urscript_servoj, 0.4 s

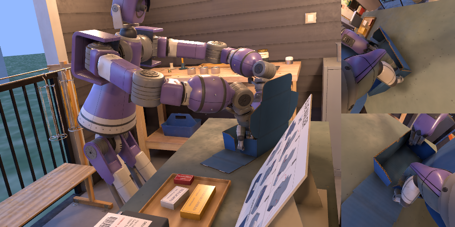R joints 94 32 -88 71 93 -61 -39, 549 -120 15, -8 -25 -97, 26 93 -26, 0, tips 18 33 108, 20 49 105, 6 45 62, -10 43 56. L joints 100 24 -94 61 106 -65 -87, 579 93 36, 26 17 -95, 39 88 27, 1, tips 16 -35 124, 16 -56 124, 7 -45 63, -10 -43 56. Torso joints 469. Base. Camera 763 -1093 468, -43 86 -28, 90 41 -11
servoj([1.6415, 0.5581, -1.5398, 1.2427, 1.6203, -1.0636, -0.6751]) # right
rq_move(255) # right
set_thumb([0.018, 0.033, 0.108]) # right
set_index([0.020, 0.049, 0.105]) # right
set_middle([0.006, 0.045, 0.062]) # right
set_ring([-0.010, 0.043, 0.056]) # right
servoj([1.7484, 0.4193, -1.6480, 1.0631, 1.8537, -1.1386, -1.5205]) # left
rq_move(252) # left
set_thumb([0.016, -0.035, 0.124]) # left
set_index([0.016, -0.056, 0.124]) # left
set_middle([0.007, -0.045, 0.063]) # left
set_ring([-0.010, -0.043, 0.056]) # left
set_torso([0.469])
set_base([0.000, 0.000, 0.0000])

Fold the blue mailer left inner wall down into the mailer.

servoj([1.6417, 0.5572, -1.5407, 1.2427, 1.6189, -1.0637, -0.6735]) # right
set_thumb([0.019, 0.039, 0.105]) # right
set_index([0.021, 0.044, 0.102]) # right
servoj([1.6677, 0.4114, -1.5027, 0.8672, 2.0404, -1.2545, -1.7523]) # left
rq_move(255) # left
set_thumb([0.017, -0.053, 0.117]) # left
set_index([0.019, -0.041, 0.118]) # left
set_middle([0.007, -0.045, 0.062]) # left
